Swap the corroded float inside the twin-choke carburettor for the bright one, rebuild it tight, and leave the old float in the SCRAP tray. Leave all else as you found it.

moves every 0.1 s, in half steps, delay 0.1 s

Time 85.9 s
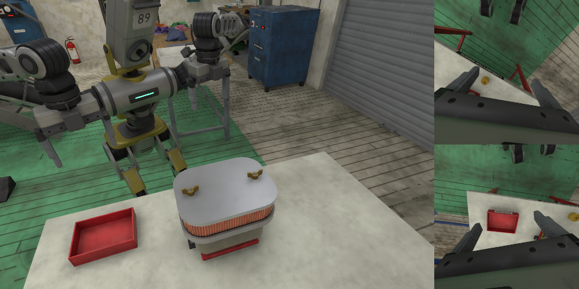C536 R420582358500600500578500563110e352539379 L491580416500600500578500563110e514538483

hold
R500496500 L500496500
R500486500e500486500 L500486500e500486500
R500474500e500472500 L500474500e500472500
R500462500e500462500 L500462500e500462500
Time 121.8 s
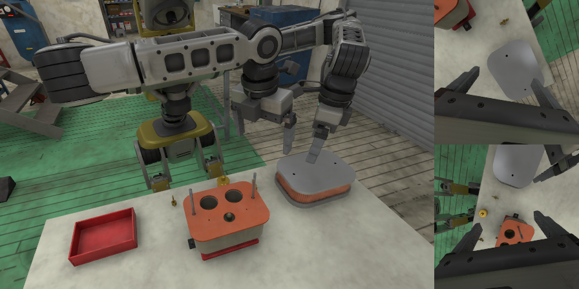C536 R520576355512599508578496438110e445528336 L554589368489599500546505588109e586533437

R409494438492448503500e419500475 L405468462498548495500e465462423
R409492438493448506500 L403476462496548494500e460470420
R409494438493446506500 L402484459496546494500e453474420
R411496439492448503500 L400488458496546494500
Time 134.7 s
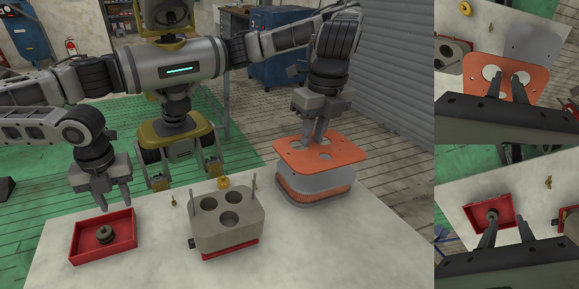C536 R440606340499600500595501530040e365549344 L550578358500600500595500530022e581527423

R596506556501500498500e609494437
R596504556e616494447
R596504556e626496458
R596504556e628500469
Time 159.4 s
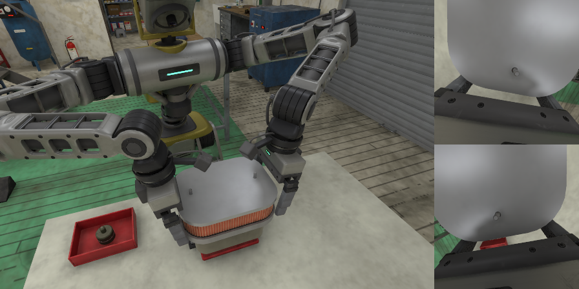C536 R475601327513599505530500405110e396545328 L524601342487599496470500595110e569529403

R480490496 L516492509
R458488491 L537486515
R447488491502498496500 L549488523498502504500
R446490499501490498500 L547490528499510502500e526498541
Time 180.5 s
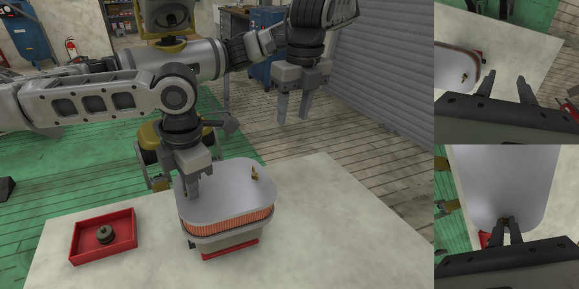C536 R483586329500600500552500414013e411536327 L539567366500600500595500531045e578520426

hold
R500500500500498500533
hold
hold
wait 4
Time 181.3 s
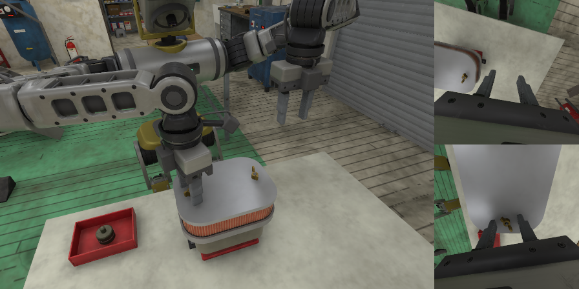C536 R483586329500600500552500415046e411536327 L539567366500600500595500531045e578520426

hold
R500496500
R497476501
R495452502500498500500
R479450504500488500500
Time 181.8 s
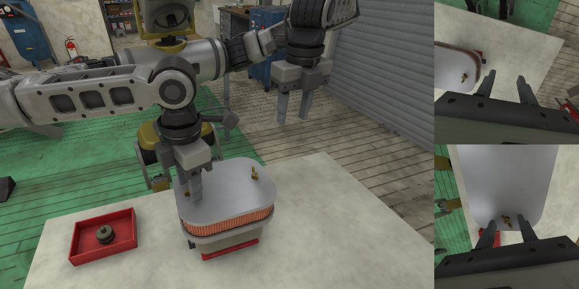C536 R483583329500600500553500415046e411535327 L539567366500600500595500531045e578520426

R463460506500478500500
R450472511500470500500
R443478513500466500500
R438482513500464500500
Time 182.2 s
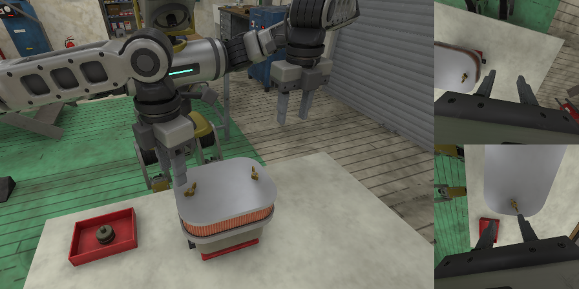C536 R474574331500600500567500426046e404532329 L539567366500600500595500531045e578520426

R438482513500464500500
R441482512501464503500
R441482512501464503500
R441482512500464500500
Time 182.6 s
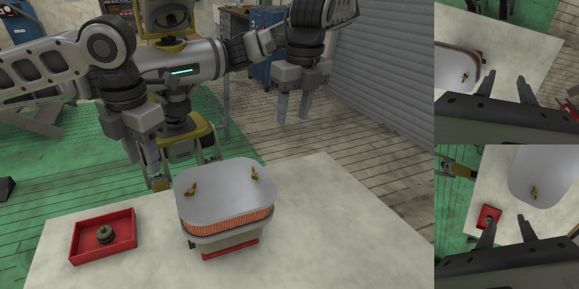C536 R461570334500600500585500447046e392533331 L539567366500600500595500531045e578520426

R443482513500466500500e448502521
R457486510502474501500
R472492505502484501500
R486496503499492502500
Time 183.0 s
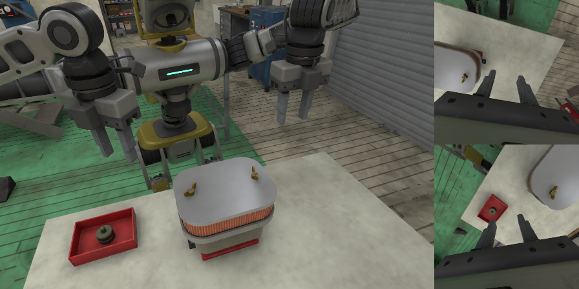C536 R450567336500600500594500467046e382534335 L539567366500600500595500531045e578520426

hold
R500500500500500500500
hold
hold
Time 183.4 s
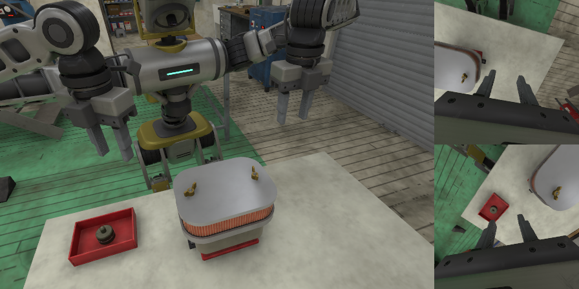C536 R449567336500600500595500469046e380534336 L539567366500600500595500531045e578520426

hold
hold
hold
hold
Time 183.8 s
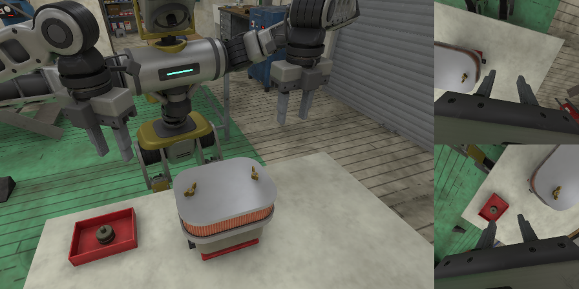C536 R449567336500600500595500469046e380534336 L539567366500600500595500531045e578520426

hold
hold
hold
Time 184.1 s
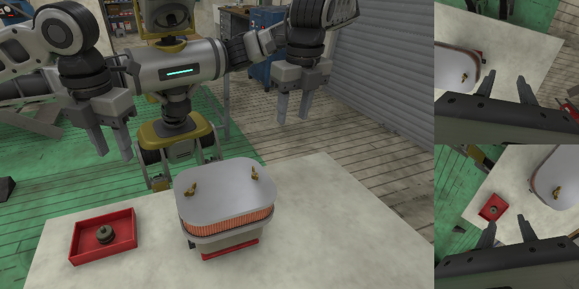C536 R449567336500600500595500469046e380534336 L539567366500600500595500531045e578520426

hold
hold
hold
hold
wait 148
done
